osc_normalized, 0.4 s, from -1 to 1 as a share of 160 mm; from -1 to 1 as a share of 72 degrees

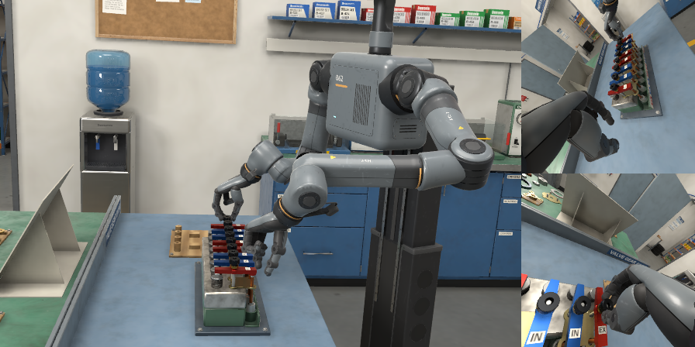R 417 -167 176, 0 -1 -100, 65 -76 0, 15, tips 11 32 122, 25 62 123, 6 64 124, -13 42 57. L 539 300 217, 17 4 -98, -25 97 0, 13, tips 16 -26 123, 25 -67 125, 6 -43 74, -13 -40 67. Base. Camera 1129 1417 719, -44 -87 -23, -89 45 5

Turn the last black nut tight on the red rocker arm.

[0.000, 0.000, 0.000, 0.000, 0.000, 0.000, 0.99, -0.026, -0.101, 0.058, 0.000, 0.034, 0.013, 0.000, 0.057, 0.025, -0.001, 0.007, -0.006, 0.000, 0.000, 0.000, 0.000, 0.000, 0.000, 0.73, 0.000, 0.000, 0.000, 0.000, 0.000, 0.000, 0.000, 0.000, 0.000, 0.000, 0.000, 0.000, 0.000, 0.000, 0.000]
